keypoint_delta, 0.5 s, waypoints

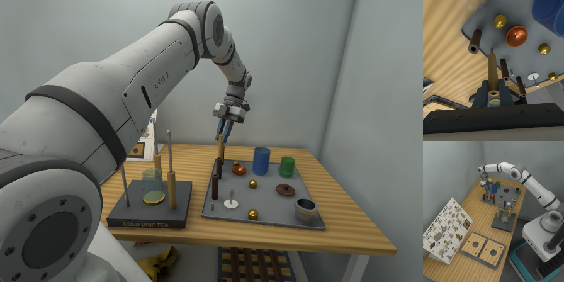R 41 276 730, -29 90 -32, 75 0 -66, 19. Base. Camera 414, 1 37 93, 100 -2 0

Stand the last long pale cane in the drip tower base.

R405385407511500490482500513 B500500500
